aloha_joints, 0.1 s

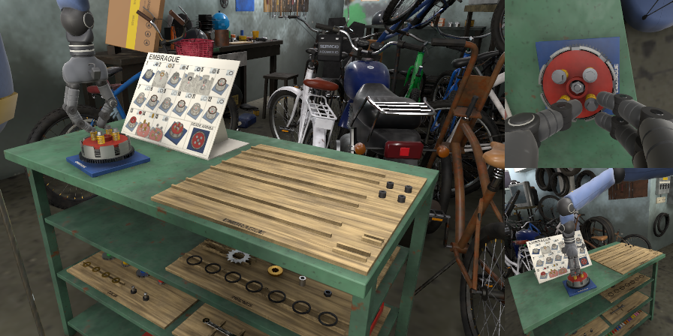R joints 94 0 -113 85 -67 5 32, 740 180 117, 0 0 -100, -79 61 0, 17, tips 0 -21 177, 15 19 178, -15 19 178. Torso joints 788. Base. Camera -171 -511 403, 90 24 -37, 25 -97 0
[1.637, 0.008, -1.972, 1.477, -1.175, 0.093, 0.561, 0.11, 0.000, -0.021, 0.177, 0.015, 0.019, 0.178, -0.015, 0.019, 0.178, 0.788, 0.000, 0.000, 0.000]

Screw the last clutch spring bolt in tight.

[1.677, -0.013, -2.033, 1.483, -1.120, 0.134, 0.135, 0.12, 0.000, -0.020, 0.177, 0.015, 0.020, 0.178, -0.015, 0.019, 0.178, 0.788, 0.000, 0.000, 0.000]
